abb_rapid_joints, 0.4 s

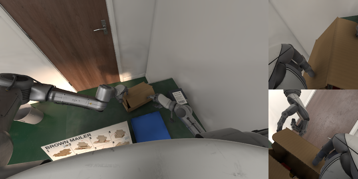R joints -19 27 -16 119 67 -30 -45, 440 -183 133, 38 44 -82, 65 50 57, 37, tips 13 14 134, 16 87 135, 7 47 81, -11 44 72. L joints 60 40 -106 111 5 -45 96, 495 3 153, -8 -12 -99, -84 55 0, 33, tips 13 -16 134, 16 -84 135, 6 -47 80, -11 -44 71. Torso joints 927. Base. Head -9 57. Camera 123 -11 831, 53 -8 -84, -15 -99 0
T_ROB_R: MoveAbsJ [-18.9,27.2,-16.1,119.0,67.4,-29.9,-45.0], vmax, fine, tool0;
T_ROB_R: g_MoveTo 36.6;
T_ROB_R: Set_thumb [12.6,14.5,134.2];
T_ROB_R: Set_index [16.1,87.2,135.3];
T_ROB_R: Set_middle [6.9,47.4,80.7];
T_ROB_R: Set_ring [-10.9,43.5,71.8];
T_ROB_L: MoveAbsJ [59.7,39.7,-106.3,111.2,5.1,-44.9,96.4], vmax, fine, tool0;
T_ROB_L: g_MoveTo 33.4;
T_ROB_L: Set_thumb [12.9,-16.1,134.0];
T_ROB_L: Set_index [16.4,-84.2,135.2];
T_ROB_L: Set_middle [6.3,-47.2,80.0];
T_ROB_L: Set_ring [-10.8,-43.7,71.3];
Set_torso [926.7];
Set_base [0.0,0.0,0.0];
Set_head [-8.6,57.4];

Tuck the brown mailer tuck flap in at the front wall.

T_ROB_R: MoveAbsJ [-15.5,25.7,-17.1,113.0,70.4,-29.0,-49.3], vmax, fine, tool0;
T_ROB_R: g_MoveTo 36.4;
T_ROB_R: Set_thumb [12.8,14.3,134.3];
T_ROB_R: Set_index [16.1,86.8,135.3];
T_ROB_R: Set_middle [6.8,46.9,80.3];
T_ROB_R: Set_ring [-10.4,43.5,71.6];
T_ROB_L: MoveAbsJ [59.8,39.7,-106.3,111.0,5.2,-44.6,96.3], vmax, fine, tool0;
T_ROB_L: g_MoveTo 32.7;
T_ROB_L: Set_thumb [12.4,-15.5,133.9];
T_ROB_L: Set_index [16.4,-83.8,134.9];
T_ROB_L: Set_middle [6.3,-47.3,80.0];
T_ROB_L: Set_ring [-10.7,-43.7,71.4];
Set_head [-8.7,57.3];
